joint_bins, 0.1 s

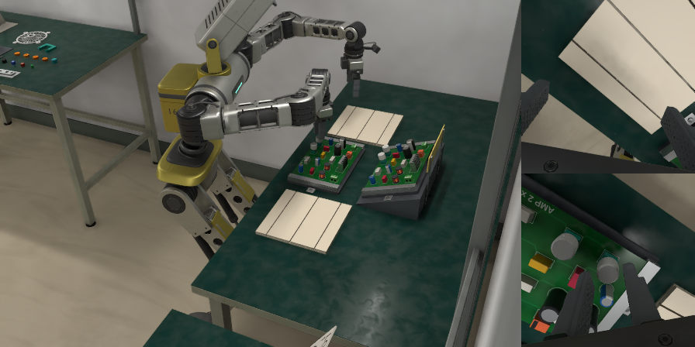R joints 93 -15 -99 78 -85 80 -120, 336 162 855, 0 0 -100, -55 84 0, 29. L joints 86 75 -80 99 90 -96 -137, 416 405 917, 0 0 -100, 31 -95 0, 110. Torso joints 342. Base. Camera 628 -1536 1936, -23 78 -59, 97 25 -5

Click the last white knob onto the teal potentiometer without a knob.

127 128 127 128 127 127 128 68 128 128 128 128 128 128 128 255 128 128 128 128
